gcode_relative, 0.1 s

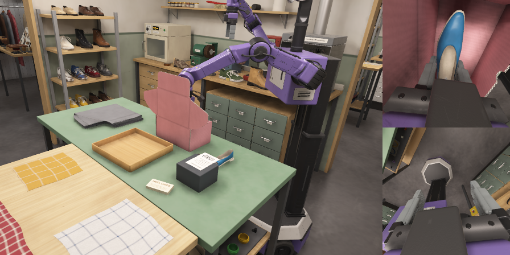R 369 -210 472, 0 0 -100, 0 -100 0, 94. L 659 221 108, 9 10 -99, -72 -68 -13, 38. Base. Camera 730 1412 607, -9 -91 -41, -100 8 5

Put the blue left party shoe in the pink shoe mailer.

T2 G91 G1 X1.3 Y1.0 Z-14.3 A0.0 B0.0 C0.0 S0.0
